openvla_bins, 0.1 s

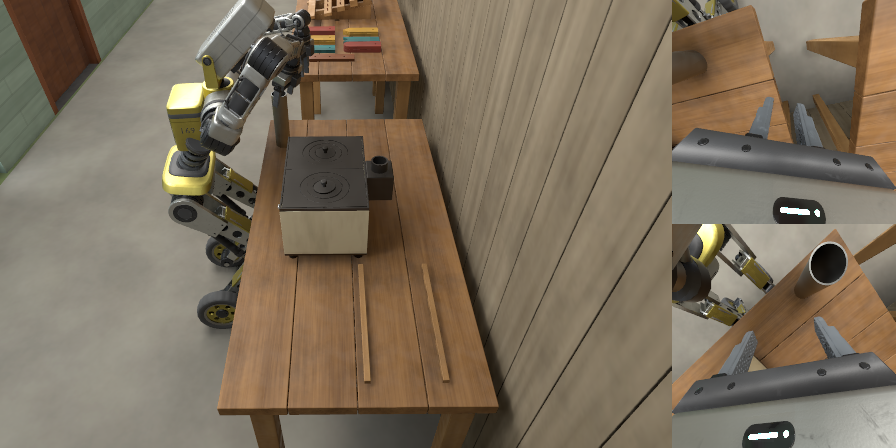R -184 -443 1657, -23 55 80, 47 -66 58, 80. L -131 -624 1948, 1 74 68, 45 -61 66, 30. Base. Camera 1065, -1 -73 -68

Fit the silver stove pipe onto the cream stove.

122 116 144 127 133 140 186 128 128 128 128 128 128 69 128 128 128
